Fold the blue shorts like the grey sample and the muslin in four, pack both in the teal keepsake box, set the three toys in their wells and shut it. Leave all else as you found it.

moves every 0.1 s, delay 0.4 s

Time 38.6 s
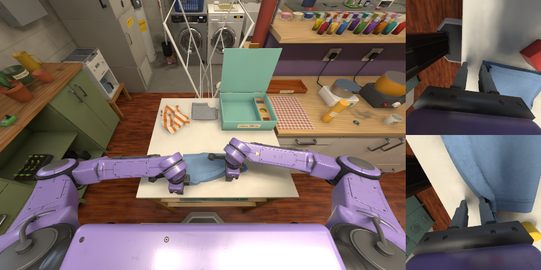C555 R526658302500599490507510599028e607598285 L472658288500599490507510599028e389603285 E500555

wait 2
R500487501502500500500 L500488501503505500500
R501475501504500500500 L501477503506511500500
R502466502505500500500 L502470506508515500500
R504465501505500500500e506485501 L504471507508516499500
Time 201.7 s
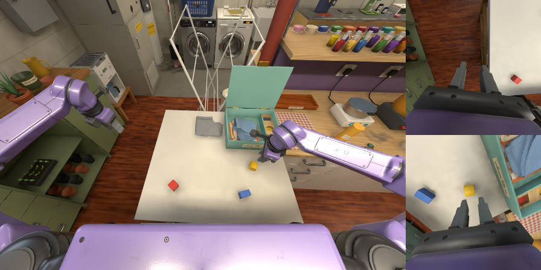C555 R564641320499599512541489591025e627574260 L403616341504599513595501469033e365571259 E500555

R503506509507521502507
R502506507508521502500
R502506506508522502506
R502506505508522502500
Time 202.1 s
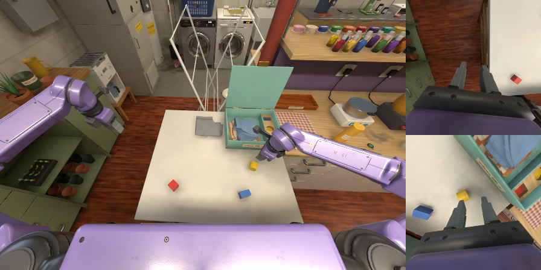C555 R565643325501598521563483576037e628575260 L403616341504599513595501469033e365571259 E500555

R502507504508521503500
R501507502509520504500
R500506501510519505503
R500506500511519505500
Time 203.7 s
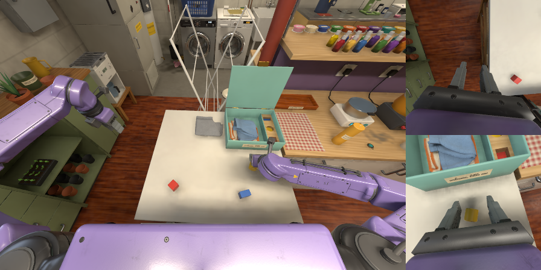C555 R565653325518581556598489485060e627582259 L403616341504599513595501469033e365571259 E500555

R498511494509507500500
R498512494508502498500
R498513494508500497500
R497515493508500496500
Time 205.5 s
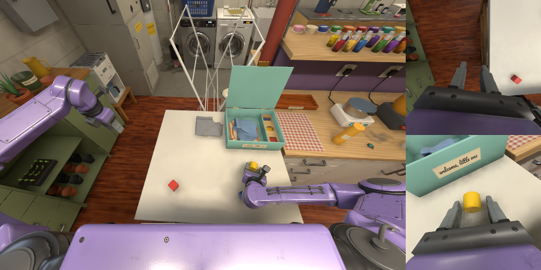C555 R562667319532558575592500460057e619597269 L403617341504599513595500469033e365571259 E500555

R500500500500500500460
R500500500500500500490
R500500500500500500490
R500500500500500500490
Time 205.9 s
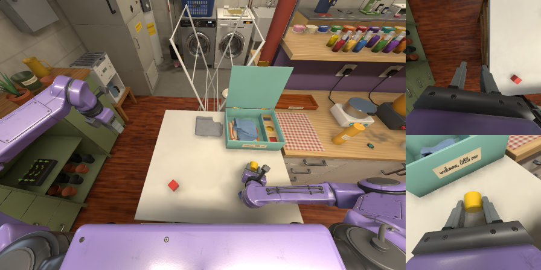C555 R562667319532558575592500460038e619597269 L403617341504599513595500469033e365571259 E500555

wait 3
R500496501499500500500
R501493502497500501500
R502490504496500502500
R502490504495500502500
R502489504495500502500
R502490504495500502500
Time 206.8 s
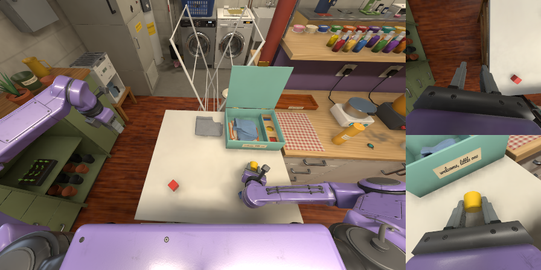C555 R562666319532558574592500460038e619597269 L403617341504599513595500469033e365571259 E500555

R502490504496500502500
R502490504496500502500
hold
hold
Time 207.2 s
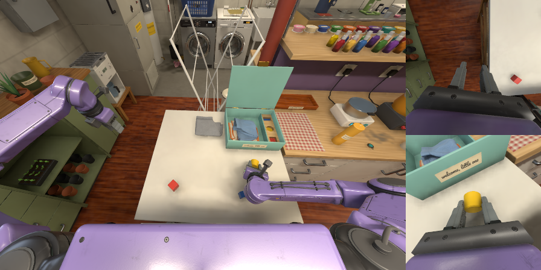C555 R563663320531563571592500460038e621594268 L403617341504599513595500469033e365571259 E500555

R500499500
hold
hold
R500492502496496498500
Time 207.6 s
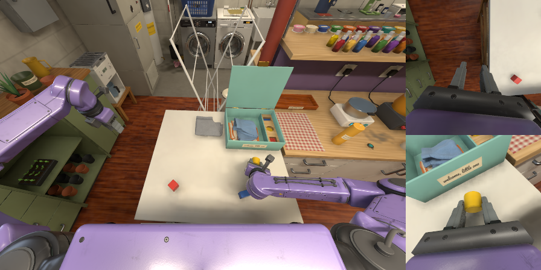C555 R563660322530567568592500460038e622591266 L403617341504599513595500469033e365571259 E500555

R501485504493492496500
R502480507490490494500
R504479508490489493500
R504480508490489493500
R505481509490489494500
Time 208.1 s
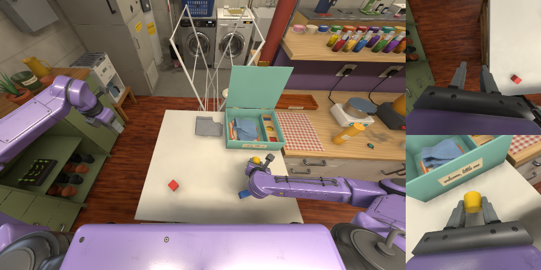C555 R563658322528569567593497464038e623589265 L403617341504599513595500469033e365571259 E500555

R506482510490489494500
R506483510490489494500
R506484510490489493500
R507486511490489493500
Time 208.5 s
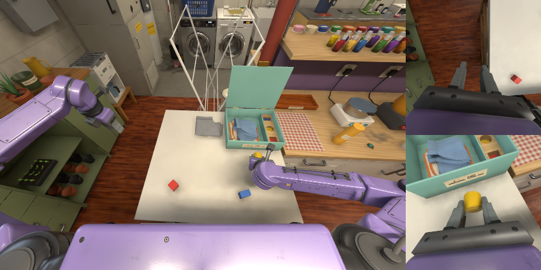C555 R565651325525574562596486477038e625583263 L403617341504599513595500469033e365571259 E500555

R507487512489488493500
R509488512488487493500
R510488512487486493500
R511488513487486492500
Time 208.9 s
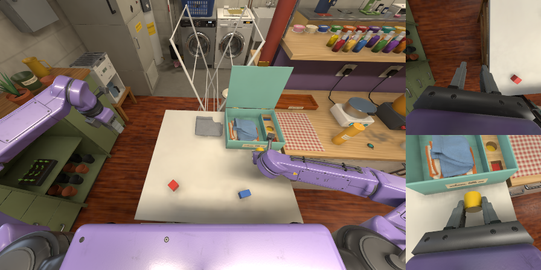C555 R566646328524579556597478491038e626580262 L403616341504599513595501469033e365571259 E500555

R512488514487486492500
R513489515488486492500
R514490515488486492500
R515491515488486492500
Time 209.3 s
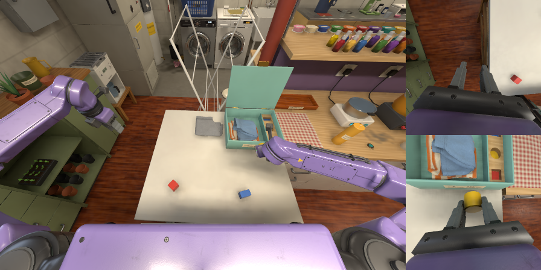C555 R570642332522585548595470510038e627578262 L403617341504599513595500469033e365571259 E500555

R515492516487486492500e495498512
R515493516487486491500e494499514
R514494517487486491500
R514496517487486492500
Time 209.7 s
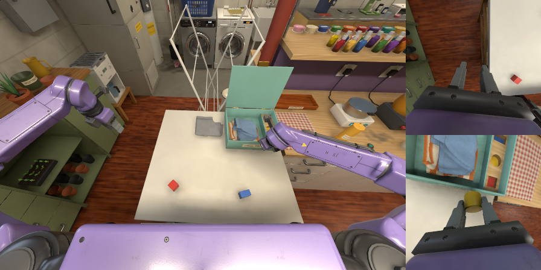C555 R574638337523589539588464530038e626575264 L403617341504599513595501469033e365571259 E500555

R514498518488486492500
R514500518488486492500
R514501518488487492500
R514500519488487492500
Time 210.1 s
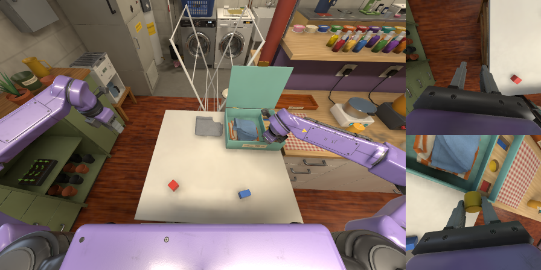C555 R580636344527592527576462553038e624574270 L403617341504599513595501469033e365571259 E500555

R514501520488487492500
R514501521488486492500
R514502521488486492500
R514501522488486492500
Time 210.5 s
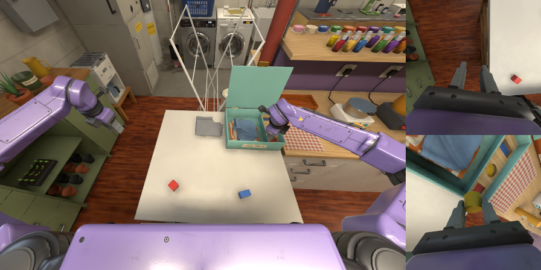C555 R585636350532593518563465569038e620573276 L403617341504599513595501469033e365571259 E500555

R514502521488487492500
R513501521488487492500
R512502519488487492500
R511502518488486492500
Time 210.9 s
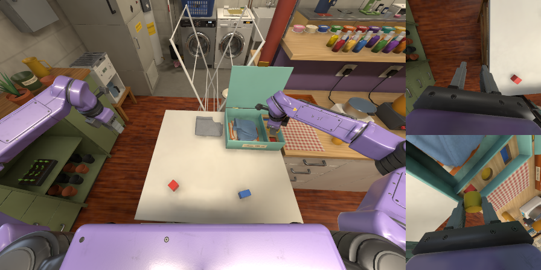C555 R589637357538592510547471583038e615571284 L403617341504599513595501469033e365571259 E500555

R510503516488486492500
R508503515489487493500
R506504513491490494500
R505505512494493496500
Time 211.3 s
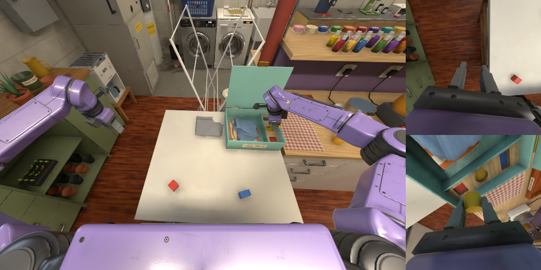C555 R594638364545589503531481593038e609569291 L403617341504599513595501469033e365571259 E500555

R504508511495495497500
R504510510496495497500
R504512510497496497500
R503514509497496498500
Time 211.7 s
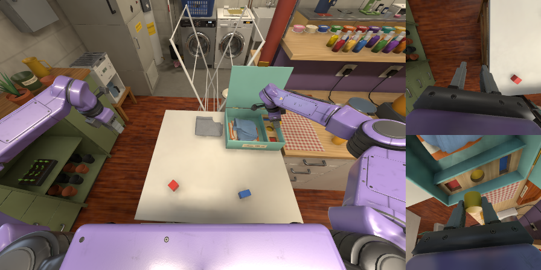C555 R596639368551586499518490598038e604569295 L403617341504599513595501469033e365571259 E500555

R503516508497496498500
R503517508496495498500
R502518506496496498500
R502517505497496498500
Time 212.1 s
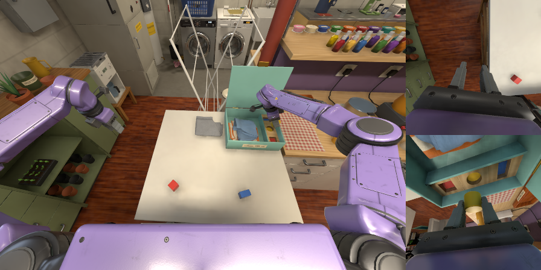C555 R598643372554584498512495599038e598571300 L403617341504599513595501469033e365571259 E500555

R501512503498497498500
hold
hold
L500500499
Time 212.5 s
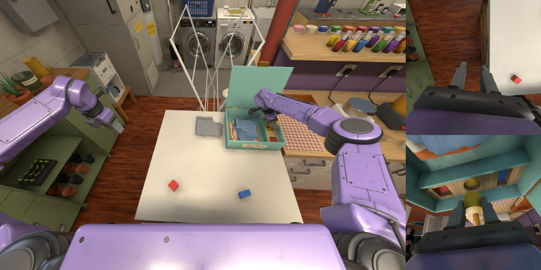C555 R598649375556582497507499600038e593575302 L403617341504599513595501469033e365571259 E500555

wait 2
R499504500
R499508500
R498511500
R499510500
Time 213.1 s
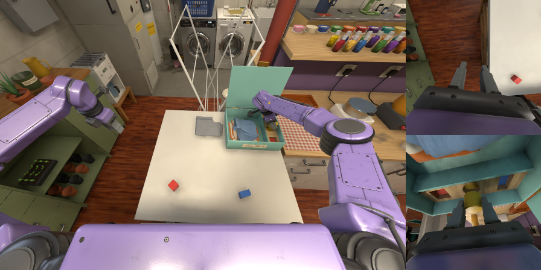C555 R599650375558582497506500600038e592576303 L403617341504599513595501469033e365571259 E500555

R500509500
R500508500
R500508500
R499507500
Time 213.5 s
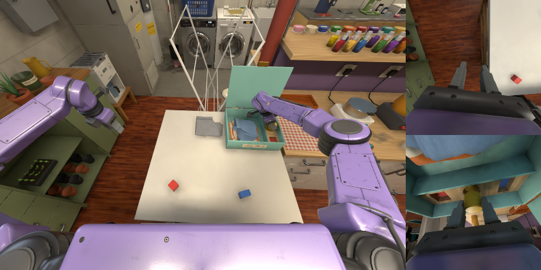C555 R598653375558582497506500600038e591578303 L403617341504599513595500469033e365571259 E500555

R500505500
R500504500
hold
hold
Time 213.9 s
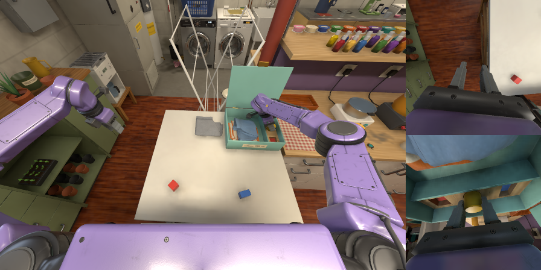C555 R598656375557582497506500600038e591579303 L403617341504599513595501469033e365571259 E500555

hold
R500500500500500500512
hold
hold
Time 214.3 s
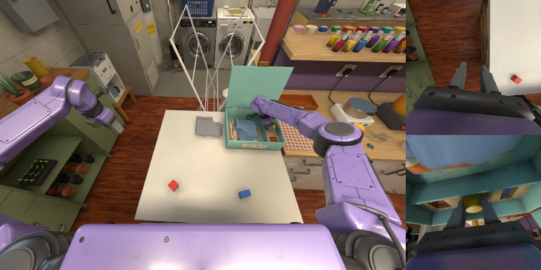C555 R598657375557582497506500600038e590580303 L403617341504599513595500469033e365571259 E500555

hold
hold
R499498500e501503500
R498497500
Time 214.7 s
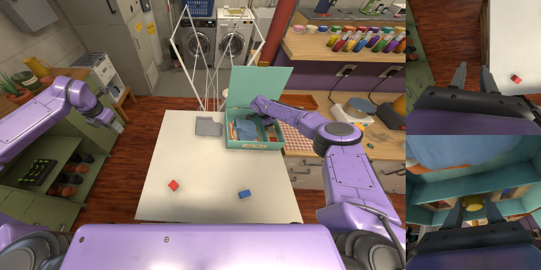C555 R598657375557582497506500600050e590580303 L403617341504599513595500469033e365571259 E500555

R499497500500500500503
R500498499500500500503
R500499500
hold
hold
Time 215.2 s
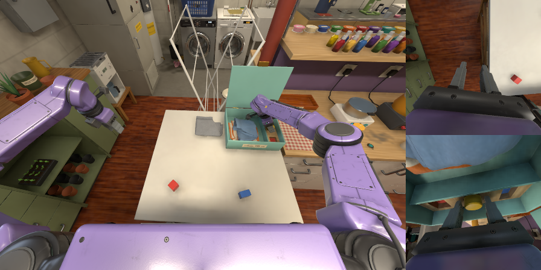C555 R598657375557582497506500600050e590580303 L403617341504599513595500469033e365571259 E500555

hold
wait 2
R499496500
R497492500
R495486500
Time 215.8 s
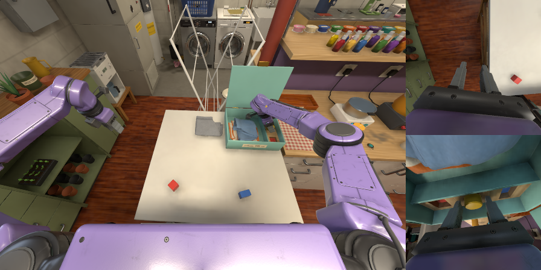C555 R598656375557582497506500600053e591580303 L403617341504599513595500469033e365571259 E500555

R493483499
R491478498500499501500
R490474495500498502500
R487468492500498503500
R486467489500498503500
